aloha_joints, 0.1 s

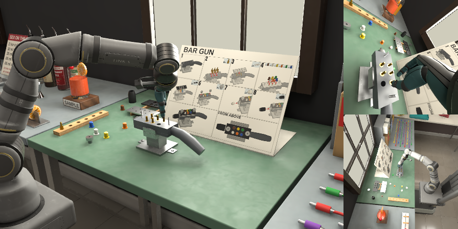R joints 31 20 -7 83 41 76 -93, 476 -174 899, 2 0 -100, 70 71 1, 7, tips 13 25 105, 13 53 106, 5 37 60. Torso joints 366. Base. Camera -268 -822 1284, 72 59 -37, 62 -78 -5
[0.549, 0.354, -0.115, 1.440, 0.717, 1.319, -1.631, 0.08, 0.013, 0.025, 0.105, 0.013, 0.053, 0.106, 0.005, 0.037, 0.060, 0.366, 0.000, 0.000, 0.000]

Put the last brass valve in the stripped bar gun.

[0.490, 0.227, -0.093, 1.550, 0.695, 1.283, -1.558, 0.20, 0.013, 0.019, 0.104, 0.012, 0.059, 0.105, 0.005, 0.037, 0.062, 0.366, 0.000, 0.000, 0.000]
